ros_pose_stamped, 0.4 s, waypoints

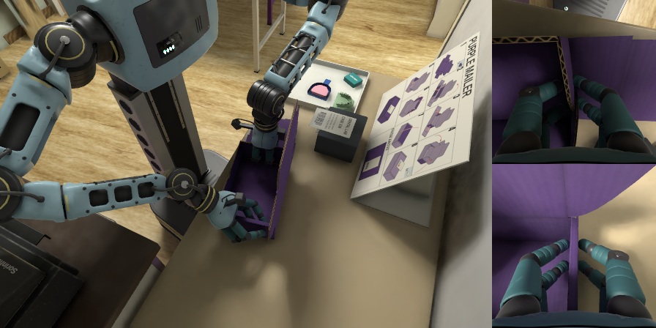R 467 -190 840, 69 29 -66, 41 -91 2, 10, tips 19 -13 130, 19 13 131, -19 12 130, -19 -15 130. L 353 8 819, 0 1 -100, -35 94 1, 0, tips 19 3 130, 19 -9 127, -19 -4 126, -19 9 129. Base. Camera 647 -416 1535, -37 42 -83, 79 61 -5
right_pose: {position: {x: 0.4667, y: -0.1902, z: 0.8397}, orientation: {x: -0.891, y: -0.193, z: -0.403, w: 0.078}}
right_gripper: {position: 0.0102}
right_thumb: {thumb_x: 0.0186, thumb_y: -0.0131, thumb_z: 0.1301}
right_index: {index_x: 0.0186, index_y: 0.0133, index_z: 0.1307}
right_middle: {middle_x: -0.0186, middle_y: 0.0116, middle_z: 0.1302}
right_ring: {ring_x: -0.0186, ring_y: -0.0153, ring_z: 0.1299}
left_pose: {position: {x: 0.3533, y: 0.0083, z: 0.8191}, orientation: {x: -0.176, y: 0.984, z: 0.004, w: 0.001}}
left_gripper: {position: 0.0000}
left_thumb: {thumb_x: 0.0187, thumb_y: 0.0030, thumb_z: 0.1301}
left_index: {index_x: 0.0186, index_y: -0.0091, index_z: 0.1274}
left_middle: {middle_x: -0.0186, middle_y: -0.0040, middle_z: 0.1261}
left_ring: {ring_x: -0.0186, ring_y: 0.0085, ring_z: 0.1285}
base: {forward: 0.0000, left: 0.0000, turn_left: 0.000}

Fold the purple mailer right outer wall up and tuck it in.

right_pose: {position: {x: 0.4687, y: -0.1900, z: 0.8450}, orientation: {x: -0.899, y: -0.179, z: -0.392, w: 0.077}}
right_gripper: {position: 0.0249}
right_thumb: {thumb_x: 0.0186, thumb_y: -0.0202, thumb_z: 0.1306}
right_index: {index_x: 0.0186, index_y: 0.0208, index_z: 0.1308}
right_middle: {middle_x: -0.0186, middle_y: 0.0207, middle_z: 0.1312}
right_ring: {ring_x: -0.0186, ring_y: -0.0201, ring_z: 0.1309}
left_pose: {position: {x: 0.3536, y: 0.0083, z: 0.8148}, orientation: {x: -0.176, y: 0.984, z: 0.001, w: -0.002}}
left_gripper: {position: 0.0003}
left_thumb: {thumb_x: 0.0187, thumb_y: -0.0203, thumb_z: 0.1160}
left_index: {index_x: 0.0186, index_y: 0.0268, index_z: 0.0945}
left_middle: {middle_x: -0.0186, middle_y: 0.0259, middle_z: 0.1011}
left_ring: {ring_x: -0.0186, ring_y: -0.0165, ring_z: 0.1145}
base: {forward: 0.0000, left: -0.0001, turn_left: 0.000}
